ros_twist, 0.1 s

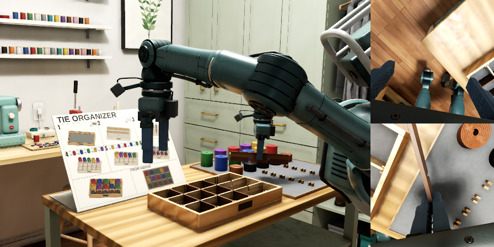R 325 -414 105, 3 -1 -100, 12 -99 1, 4. L 533 183 242, 0 0 -100, 0 -100 0, 110. Base. Camera 289 1025 443, 21 -97 -16, -98 -21 2

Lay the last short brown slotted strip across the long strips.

right_twist: {linear: {x: 0.048, y: 0.140, z: 0.005}, angular: {x: 0.00, y: -0.04, z: -0.68}}
right_gripper: {position: 0.000}
left_twist: {linear: {x: 0.000, y: 0.000, z: 0.000}, angular: {x: 0.00, y: 0.00, z: 0.00}}
left_gripper: {position: 0.110}
cmd_vel: {linear: {x: 0.000, y: 0.000}, angular: {z: 0.00}}
